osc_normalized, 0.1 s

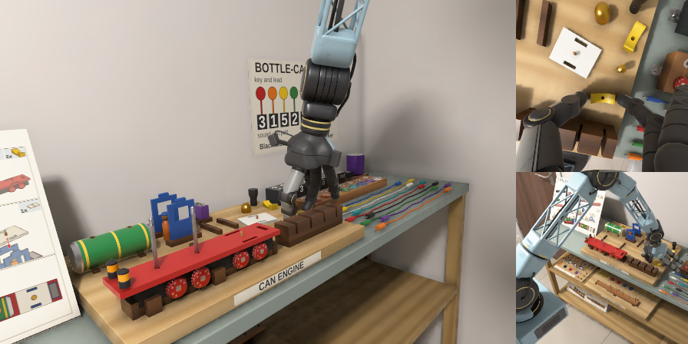R 781 -99 51, 24 6 -97, 31 -95 2, 52, tips 0 -39 176, 30 122 159, 0 37 178, -30 125 157. Camera 229 402 280, 80 -57 -19, -59 -81 -6

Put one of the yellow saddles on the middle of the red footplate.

[0.000, 0.000, 0.000, 0.000, 0.000, 0.000, 0.33, 0.000, 0.009, -0.001, 0.000, 0.000, 0.000, 0.000, -0.007, 0.000, 0.000, 0.000, 0.000]
